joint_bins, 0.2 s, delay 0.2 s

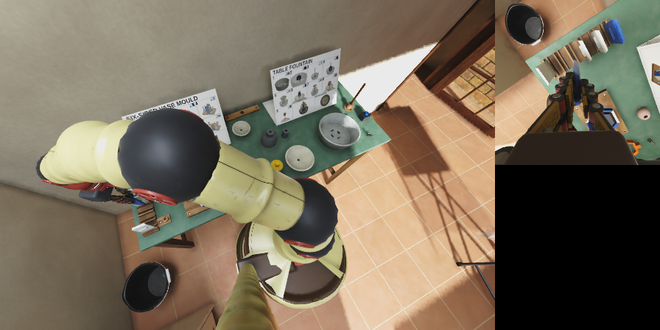R joints -63 20 25 81 0 53 -9, 320 564 219, 1 2 -100, 95 -32 0, 10. Torso joints 255. Camera 33 184 903, 40 -11 -91, -26 -97 1

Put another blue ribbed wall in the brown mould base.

137 109 132 146 127 125 176 0 128
